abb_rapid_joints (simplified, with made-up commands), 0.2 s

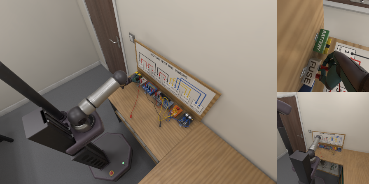R joints -6 80 32 82 21 -59 -111, 699 211 868, 72 -54 -44, 61 79 2, 0, tips 16 37 105, 18 57 109, 7 45 63, -10 43 56, -22 42 51. Torso joints 777. Base. Camera 174 -523 1862, 33 50 -80, 78 -62 -7
MoveAbsJ [-5.7,80.1,32.0,81.7,20.7,-58.9,-111.1], v10, fine, tool0;
g_MoveTo 0.0;
Set_thumb [15.7,36.7,104.7];
Set_index [18.3,57.5,108.6];
Set_middle [6.7,45.5,62.6];
Set_ring [-10.0,42.7,56.0];
Set_little [-22.0,41.7,50.9];
Set_torso [777.0];
Set_base [0.0,0.0,0.0];

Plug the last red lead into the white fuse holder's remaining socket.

MoveAbsJ [-5.7,80.3,31.8,81.9,20.5,-59.0,-111.0], v20, fine, tool0;
Set_thumb [20.6,56.7,92.7];
Set_index [23.4,35.5,92.6];
Set_middle [6.7,45.0,63.0];
Set_ring [-10.1,42.9,55.8];
Set_little [-21.6,41.7,50.8];
